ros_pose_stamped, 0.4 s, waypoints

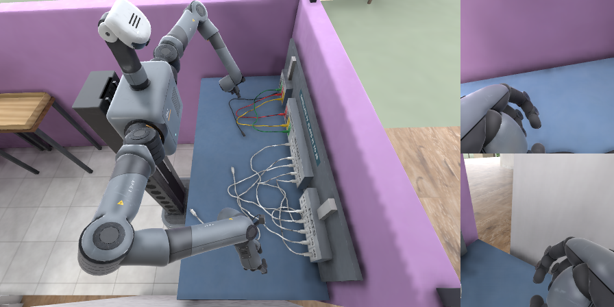R 444 -482 142, 40 11 -91, 9 -99 -8, 6, tips 17 31 108, 25 62 109, 6 44 75, -13 40 66. L 390 477 41, 41 4 -91, 26 -96 7, 9, tips 17 -29 108, 26 -64 109, 6 -44 75, -13 -40 67. Base. Camera 364 -569 984, -3 53 -85, 100 -1 -4
right_pose: {position: {x: 0.4438, y: -0.4822, z: 0.1423}, orientation: {x: -0.976, y: -0.036, z: -0.207, w: 0.047}}
right_gripper: {position: 0.0060}
right_thumb: {thumb_x: 0.0173, thumb_y: 0.0306, thumb_z: 0.1077}
right_index: {index_x: 0.0253, index_y: 0.0621, index_z: 0.1088}
right_middle: {middle_x: 0.0056, middle_y: 0.0441, middle_z: 0.0747}
right_ring: {ring_x: -0.0131, ring_y: 0.0399, ring_z: 0.0662}
left_pose: {position: {x: 0.3897, y: 0.4770, z: 0.0412}, orientation: {x: 0.968, y: 0.134, z: 0.211, w: 0.007}}
left_gripper: {position: 0.0090}
left_thumb: {thumb_x: 0.0173, thumb_y: -0.0287, thumb_z: 0.1077}
left_index: {index_x: 0.0255, index_y: -0.0644, index_z: 0.1092}
left_middle: {middle_x: 0.0056, middle_y: -0.0440, middle_z: 0.0749}
left_ring: {ring_x: -0.0131, ring_y: -0.0399, ring_z: 0.0665}
base: {forward: 0.0000, left: 0.0000, turn_left: 0.000}

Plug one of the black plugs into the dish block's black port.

right_pose: {position: {x: 0.4436, y: -0.4823, z: 0.1424}, orientation: {x: -0.976, y: -0.036, z: -0.207, w: 0.047}}
right_gripper: {position: 0.0058}
right_thumb: {thumb_x: 0.0172, thumb_y: 0.0303, thumb_z: 0.1076}
right_index: {index_x: 0.0251, index_y: 0.0626, index_z: 0.1085}
right_middle: {middle_x: 0.0056, middle_y: 0.0435, middle_z: 0.0741}
right_ring: {ring_x: -0.0133, ring_y: 0.0397, ring_z: 0.0660}
left_pose: {position: {x: 0.4094, y: 0.4758, z: 0.0116}, orientation: {x: 0.968, y: 0.134, z: 0.211, w: 0.007}}
left_thumb: {thumb_x: 0.0174, thumb_y: -0.0288, thumb_z: 0.1077}
left_index: {index_x: 0.0255, index_y: -0.0652, index_z: 0.1091}
left_middle: {middle_x: 0.0056, middle_y: -0.0442, middle_z: 0.0747}
left_ring: {ring_x: -0.0133, ring_y: -0.0406, ring_z: 0.0663}
